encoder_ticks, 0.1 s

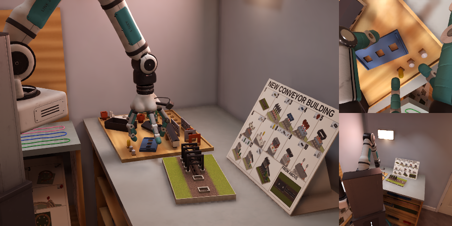R joints 28 31 122 0 27 -154, 441 -204 66, 0 0 -100, -59 81 0, 88, tips 0 -52 146, 109 -36 132, 30 42 147, -30 42 146, -113 -36 129. Torso joints 763. Base. Camera -912 -1141 661, 81 50 -30, 52 -85 -2
2369,2400,3441,2044,2350,294,88,0,-52,146,109,-36,132,30,42,147,-30,42,146,-113,-36,129,763,0,0,2048

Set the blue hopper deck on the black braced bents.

2341,2439,3419,2047,2333,251,89,0,-52,146,113,-37,129,30,43,147,-31,43,146,-113,-36,129,763,0,0,2048
